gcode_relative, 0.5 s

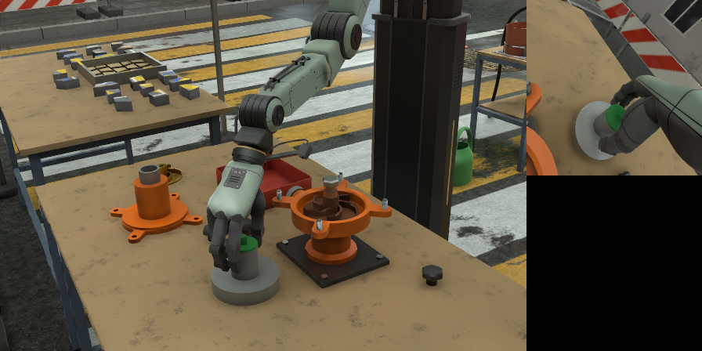R 812 162 855, 0 0 -100, 98 22 0, 74, tips 19 9 149, 31 102 150, 8 103 150, -13 48 79. Base. Camera 1483 853 1440, -66 -62 -41, -67 74 -5

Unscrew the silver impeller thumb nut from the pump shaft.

G91 G1 X-0.6 Y0.7 Z45.3 A0.0 B-0.1 C-1.7 S55.9
M100 (thumb) -0.1 10.4 0.0
M100 (index) 0.1 -8.2 0.0
M100 (middle) -0.1 -10.7 0.0
